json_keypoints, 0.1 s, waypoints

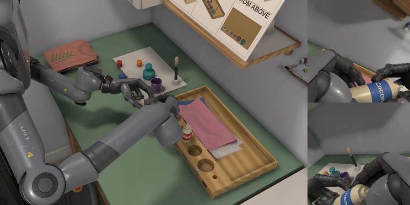R 481 -120 181, -38 75 -54, 89 45 0, 28, tips 17 23 124, 25 68 125, 6 67 125, -13 41 58. L 463 -80 161, 42 -84 -35, -89 -45 0, 31, tips 16 -21 123, 25 -68 124, 6 -69 125, -14 -43 57. Camera 261 -930 991, 19 70 -69, 96 -27 -1
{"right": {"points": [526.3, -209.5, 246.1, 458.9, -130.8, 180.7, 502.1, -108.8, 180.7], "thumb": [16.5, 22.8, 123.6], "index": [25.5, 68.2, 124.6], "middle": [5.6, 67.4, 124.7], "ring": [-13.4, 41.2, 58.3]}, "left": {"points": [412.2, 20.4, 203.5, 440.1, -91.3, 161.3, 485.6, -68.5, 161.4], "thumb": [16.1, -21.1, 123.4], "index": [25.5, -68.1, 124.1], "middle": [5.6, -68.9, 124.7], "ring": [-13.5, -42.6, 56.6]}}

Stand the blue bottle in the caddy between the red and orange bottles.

{"right": {"points": [526.0, -209.6, 246.4, 465.2, -127.7, 181.0, 495.4, -112.3, 181.0], "thumb": [17.7, 38.5, 120.4], "index": [24.5, 59.7, 122.6], "middle": [5.6, 58.8, 121.8], "ring": [-13.3, 41.6, 57.0]}, "left": {"points": [411.9, 20.0, 203.5, 439.0, -92.1, 161.3, 486.0, -68.5, 161.4], "thumb": [16.1, -19.6, 123.5], "index": [25.4, -68.7, 124.3], "middle": [5.6, -70.4, 124.7], "ring": [-13.3, -41.9, 57.3]}}
